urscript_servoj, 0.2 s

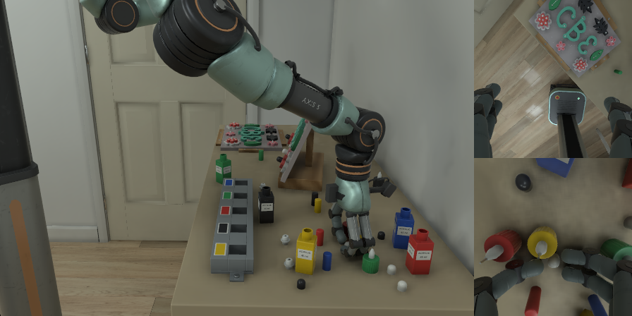R joints -5 36 63 41 -63 104, 332 -528 2, 0 0 -100, -52 -86 0, 19, tips 0 -19 130, 12 17 130, -12 17 131. L joints 35 -7 80 -6 -115 91, 579 187 287, 0 0 -100, 0 -100 0, 126, tips 0 75 145, 12 -74 147, -12 -74 147. Torso joints 930. Base. Camera -273 -887 420, 64 70 -33, 74 -68 0
servoj([-0.0949, 0.6294, 1.1023, 0.7105, -1.0986, 1.8141]) # right
rq_move(216) # right
set_thumb([0.000, -0.019, 0.130]) # right
set_index([0.012, 0.017, 0.130]) # right
set_middle([-0.012, 0.017, 0.131]) # right
servoj([0.6129, -0.1230, 1.3901, -0.1116, -2.0041, 1.5950]) # left
rq_move(0) # left
set_thumb([0.000, 0.075, 0.145]) # left
set_index([0.012, -0.074, 0.147]) # left
set_middle([-0.012, -0.074, 0.147]) # left
set_torso([0.930])
set_base([0.000, 0.000, 0.0000])

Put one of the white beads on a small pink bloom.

servoj([-0.0906, 0.6252, 1.0920, 0.7076, -1.0927, 1.8086]) # right
rq_move(217) # right
servoj([0.6126, -0.1233, 1.3910, -0.1120, -2.0046, 1.5950]) # left
set_base([0.000, 0.000, 0.0001])
